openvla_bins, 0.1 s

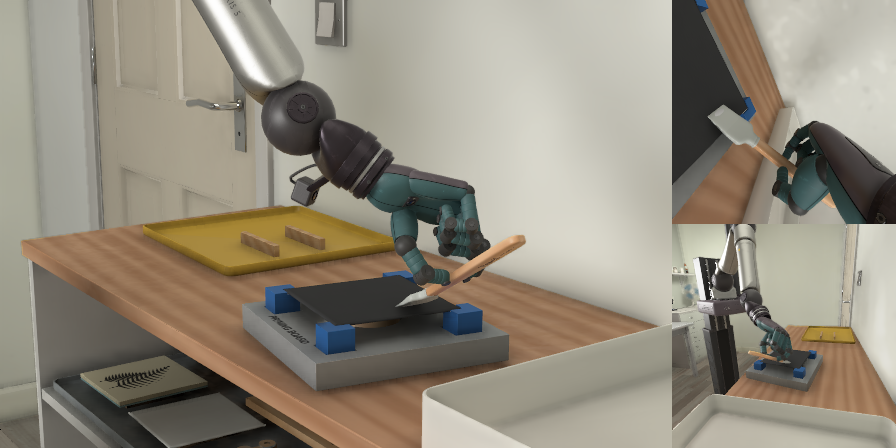R 126 61 1130, 33 88 -33, 88 -17 43, 4, tips 18 33 106, 19 59 109, 6 45 63, -10 43 56, -22 42 51. Base. Camera 419, 0 -98 -22

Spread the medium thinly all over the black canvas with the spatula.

131 127 133 128 128 128 0 128 128 128 128 128 128 128 128 128 128 128 128 128 128 128 128 128 128
